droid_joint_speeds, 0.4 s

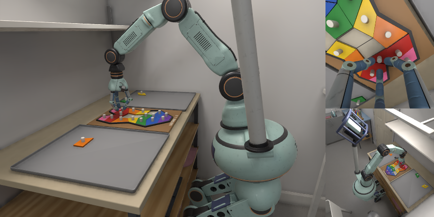R joints 2 22 94 -1 52 -14, 500 -20 61, 2 -2 -100, 97 23 1, 26, tips 0 -21 146, 18 10 146, -18 10 146. Torso joints 154. Base. Camera -13 917 404, 28 -90 -33, -96 -28 -4

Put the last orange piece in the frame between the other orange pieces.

[0.00, -0.03, -0.02, 0.00, 0.05, 0.00, 0.81, 0.000, 0.000, 0.000, 0.000, 0.000, 0.000, 0.000, 0.000, 0.000, 0.000, 0.000, 0.000, 0.000]
